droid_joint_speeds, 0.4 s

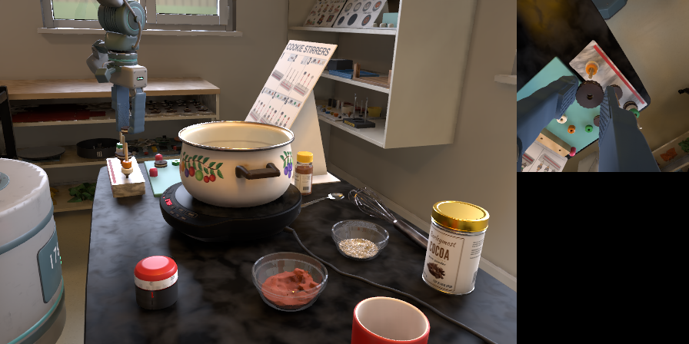R joints -52 23 121 9 34 8, 296 371 156, -5 8 -100, -58 81 9, 34. Torso joints 146. Base. Camera 284 -710 397, 29 90 -32, 95 -30 2

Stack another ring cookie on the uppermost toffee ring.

[0.00, 0.06, 0.10, 0.04, -0.15, -0.05, 0.67, 0.000, 0.000, 0.000, 0.000]
